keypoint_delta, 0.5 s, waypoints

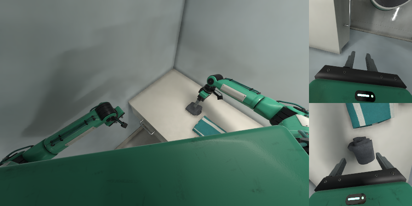R 334 727 454, -18 97 -17, -74 -25 -63, 96. L -228 668 295, -3 97 25, -72 16 -67, 34. Base. Camera 1610, 0 85 53, 100 0 0

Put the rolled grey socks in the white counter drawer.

R455493461557480551531536528 L499500500501500501501500501 B500500500
